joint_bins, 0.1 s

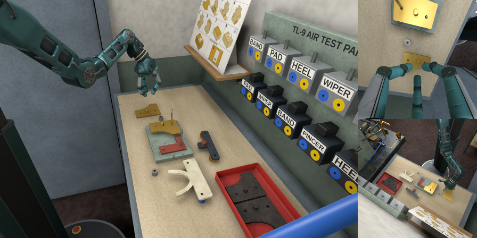R joints -69 33 73 -37 -88 -119, 325 444 151, 1 -1 -100, -100 -5 -1, 25, tips 0 -21 152, 18 10 152, -18 10 152. Torso joints 828. Base. Camera 519 -482 655, -5 82 -57, 100 7 1

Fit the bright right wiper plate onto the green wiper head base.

125 134 119 126 124 137 43 128 128 128 128 128 128 128 128 128 128 128 128 128
